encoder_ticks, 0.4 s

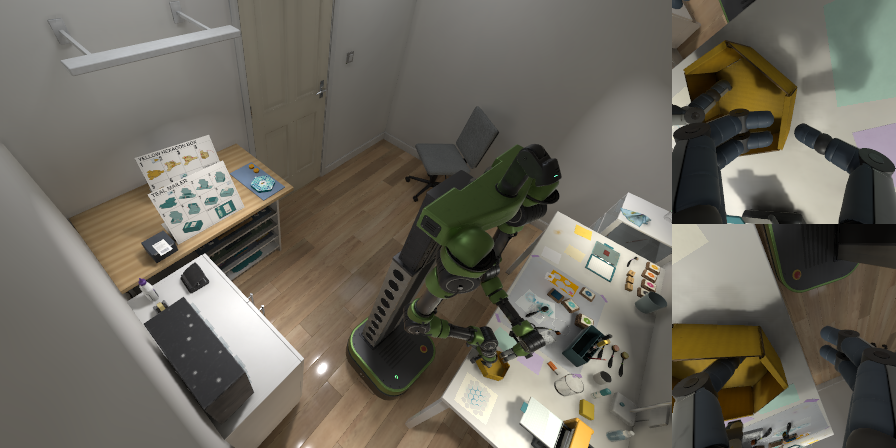R joints -43 -8 89 -17 -54 -114, 339 51 790, -17 30 -94, -97 14 22, 78, tips 0 -47 146, 12 48 147, -12 48 146. L joints -16 -1 86 -25 -82 -95, 442 131 809, -10 -24 -97, 38 89 -26, 20, tips 0 19 130, 12 -18 131, -12 -18 131. Torso joints 743. Base. Camera 182 -910 2278, -44 48 -76, 65 75 10
1554,1953,3059,1852,1431,749,78,0,-47,146,12,48,147,-12,48,146,1870,2042,3022,1763,1110,970,20,0,19,130,12,-18,131,-12,-18,131,743,0,0,2048

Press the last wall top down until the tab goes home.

1559,1958,3046,1864,1432,741,85,0,-54,146,12,48,147,-12,48,147,1859,2052,2967,1760,1154,981,20,0,19,129,12,-18,131,-12,-18,131,743,0,0,2048
